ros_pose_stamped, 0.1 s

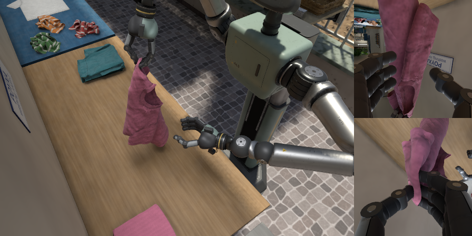R 585 -91 1387, 33 8 -94, -78 59 -22, 0, tips 0 -5 142, 23 11 147, 0 11 146, -23 11 147. L 521 78 1133, 50 -84 -19, 86 51 3, 49, tips 0 34 145, 23 -33 146, 0 -33 146, -23 -33 146. Base. Camera 842 546 1898, -34 -54 -77, -84 55 -1
right_pose: {position: {x: 0.5851, y: -0.0905, z: 1.3867}, orientation: {x: -0.451, y: 0.875, z: -0.039, w: 0.170}}
right_gripper: {position: 0.0000}
right_thumb: {thumb_x: 0.0000, thumb_y: -0.0055, thumb_z: 0.1420}
right_index: {index_x: 0.0230, index_y: 0.0110, index_z: 0.1467}
right_middle: {middle_x: 0.0000, middle_y: 0.0108, middle_z: 0.1455}
right_ring: {ring_x: -0.0230, ring_y: 0.0114, ring_z: 0.1466}
left_pose: {position: {x: 0.5212, y: 0.0776, z: 1.1328}, orientation: {x: 0.392, y: 0.666, z: -0.305, w: 0.557}}
left_gripper: {position: 0.0494}
left_thumb: {thumb_x: 0.0000, thumb_y: 0.0345, thumb_z: 0.1448}
left_index: {index_x: 0.0230, index_y: -0.0326, index_z: 0.1462}
left_middle: {middle_x: 0.0000, middle_y: -0.0327, middle_z: 0.1464}
left_ring: {ring_x: -0.0230, ring_y: -0.0329, ring_z: 0.1464}
base: {forward: 0.0000, left: 0.0000, turn_left: 0.000}

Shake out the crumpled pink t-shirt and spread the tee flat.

right_pose: {position: {x: 0.5848, y: -0.0906, z: 1.3861}, orientation: {x: -0.409, y: 0.894, z: -0.031, w: 0.179}}
right_thumb: {thumb_x: 0.0000, thumb_y: 0.0036, thumb_z: 0.1373}
right_index: {index_x: 0.0230, index_y: 0.0113, index_z: 0.1468}
right_middle: {middle_x: 0.0000, middle_y: -0.0037, middle_z: 0.1386}
right_ring: {ring_x: -0.0230, ring_y: 0.0111, ring_z: 0.1465}
left_pose: {position: {x: 0.5139, y: 0.0705, z: 1.1292}, orientation: {x: 0.362, y: 0.675, z: -0.293, w: 0.573}}
left_gripper: {position: 0.0502}
left_thumb: {thumb_x: 0.0000, thumb_y: 0.0351, thumb_z: 0.1450}
left_index: {index_x: 0.0230, index_y: -0.0329, index_z: 0.1462}
left_middle: {middle_x: 0.0000, middle_y: -0.0330, middle_z: 0.1465}
left_ring: {ring_x: -0.0230, ring_y: -0.0335, ring_z: 0.1465}
